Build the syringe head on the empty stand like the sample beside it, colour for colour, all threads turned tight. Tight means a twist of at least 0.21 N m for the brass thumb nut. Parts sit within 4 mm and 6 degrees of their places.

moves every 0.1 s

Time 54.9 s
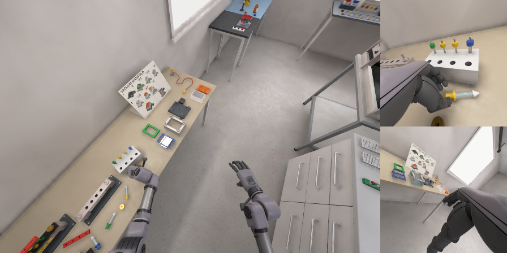C563 R564692272491594533476466591096t515488623i526605624m505606625r484606622l460602603e569642155 L411735290504595531600497499026t515473624i522432625m505433625r489460566l473462559e446656200 E500562

L501520502t500501500
L500513502
L500507501
hold
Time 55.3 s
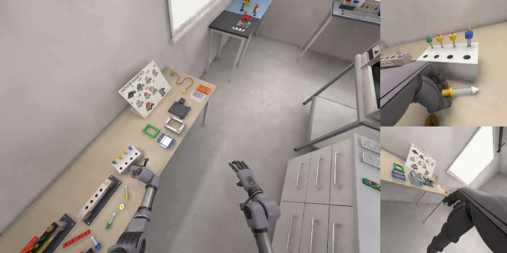C563 R564692272491594533476466591096t515488623i526605624m505606625r484606622l460602603e569642155 L411739290503595531600497499026t515473624i522432625m505433625r489460566l473462559e445656203 E500562

L500502500
Lt500499500i500501500m500501500
Lt500496500i500504500m500504500
hold
Lt500496500i500504500m500504501
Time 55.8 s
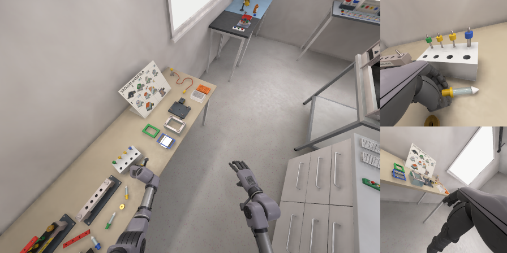C563 R564692272491594533476466591096t515488623i526605624m505606625r484606622l460602603e569642155 L411739290503595531600497499019t515470624i522436625m505437624r489460566l473462559e445656204 E500562

L501501499t500496500i500504500m500503501
Li500504500m500504501
Lt500496500i500505500m500505500
Lt500501500i500505500m500499500
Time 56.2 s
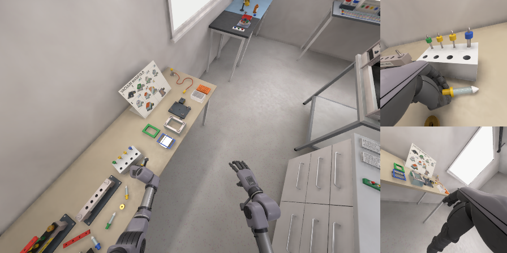C563 R564692272491594533476466591096t515488623i526605624m505606625r484606622l460602603e569642155 L411739291503595531600497499013t515468625i522440626m505440625r489460566l473462559e445656204 E500562

Lt500499500i500501500m500501500
Lt500493498i500501499m500503499
Lt501487496i500503498m500506498r500500497l500500497
Lt501484495i500506498m500507498
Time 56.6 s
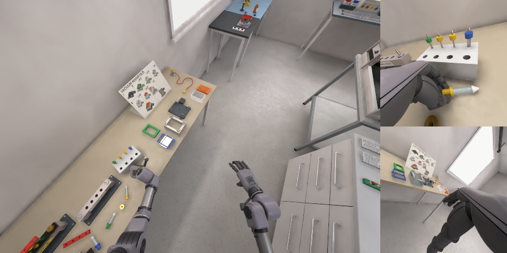C563 R564692272491594533476466591096t515488623i526605624m505606625r484606622l460602603e569642155 L411739290503595531600497499010t515466624i522440625m505441625r489460564l473462558e445656204 E500562

L501501499t501486496i499507498m500506498r500500497
L501498499t501490497m500503499r500500497l500500498
L500493499t501494498m500501499l500500498
L500484500i499509497m500501500r500500497l500500498
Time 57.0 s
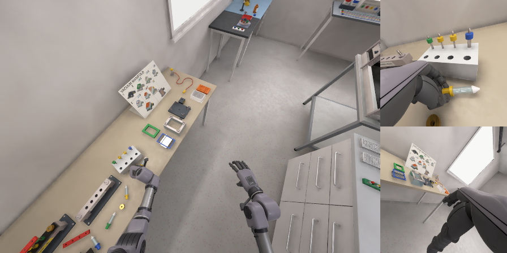C563 R564692272491594533476466591096t515488623i526605624m505606625r484606622l460602603e569642155 L411738290504595531600497499008t515464624i522439626m505443624r489460561l473462555e445656203 E500562

L500477501r500499497l500499498
L500476500t502493498l500499498
L500480500r500499497l500499498
L500489500
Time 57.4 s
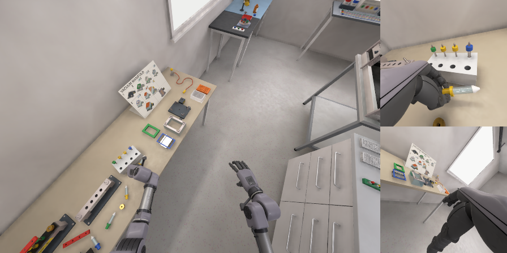C563 R564692272491594533476466591096t515488623i526605624m505606625r484606622l460602603e569642155 L411729290504595531600497499008t515465624i522439626m505444624r488458557l473461553e446656199 E500562

hold
L500500500m500499500r500499499l500499499
hold
hold
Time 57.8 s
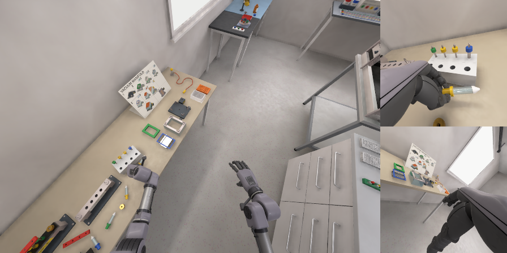C563 R564692272491594533476466591096t515488623i526605624m505606625r484606622l460602603e569642155 L411728290504595531600497499009t515465624i522439626m505443624r488457556l472460552e446656199 E500562

hold
L497495497499501502500
L493490494497502504500
L488484489493504507500
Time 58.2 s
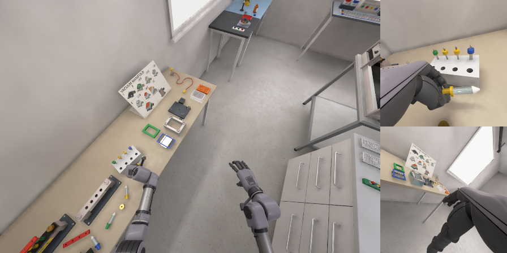C563 R564692272491594533476466591096t515488623i526605624m505606625r484606622l460602603e569642155 L409726288501596528600500497009t515465624i522439626m505443624r488457556l472460551e446656197 E500562

L484479486490505510500
L481479483488506512500
L479481482487507513500
L479482482487507514500m500499501l500499499
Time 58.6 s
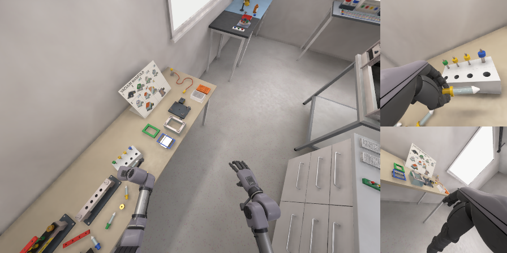C563 R564692272491594533476466591096t515488623i526605624m505606625r484606622l460602603e569642155 L400717281485598511598516486009t515465624i522439626m505443624r488457556l472460551e443656193 E500562

L479484481488507514500t501492498i499509497
L479486481487507514500
L480487481487506513500
L480488481487506514500
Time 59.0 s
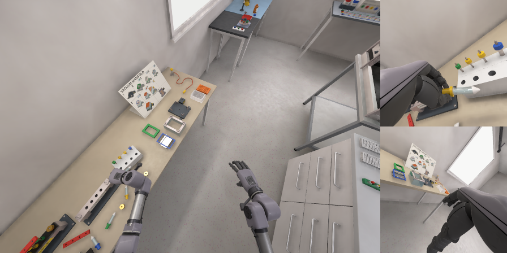C563 R564692272491594533476466591096t515488623i526605624m505606625r484606622l460602603e569642155 L391711272467594496591531473009t515465624i522439626m505443624r488457556l472459551e439655188 E500562

L479489481488507514500
L479490480487507514500
L479490481487507513500
L480492481487507513500
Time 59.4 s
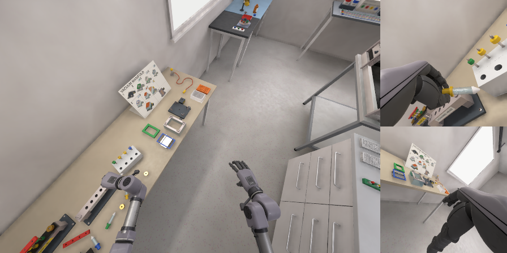C563 R564692272491594533476466591096t515488623i526605624m505606625r484606622l460602603e569642155 L382706264448584484580541457009t515465624i522439626m505443624r488457556l472459551e435654183 E500562

L479492481488507513500
L479493480487507514500
L479494480487507514500
L480495480488506513500
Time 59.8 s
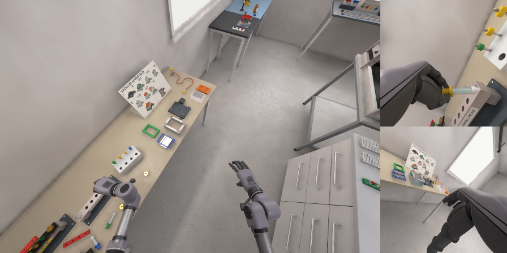C563 R564692272491594533476466591096t515488623i526605624m505606625r484606622l460602603e569642155 L372703255431568476566546441009t515465624i522439626m505443624r488457556l472459551e428651177 E500562

L479496480488506513500t503493498
L479497480488507513500
L479497479487507514500
L479498479487507513500
